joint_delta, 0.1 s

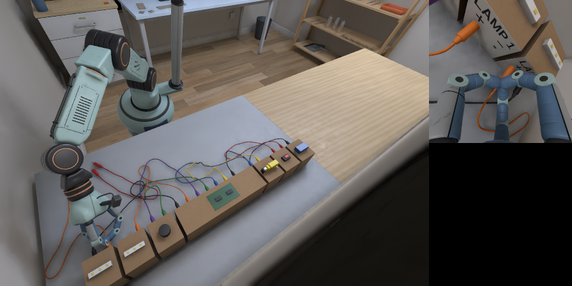R joints 37 27 75 50 40 3, 641 -336 37, 66 -1 -75, 27 -93 24, 0, tips 0 -7 132, 7 3 128, -5 8 134. Torso joints 25. Base. Camera 885 -189 636, -50 38 -78, 54 84 6

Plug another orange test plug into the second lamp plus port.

R502502514567479439509t500517486i486493487m522483476
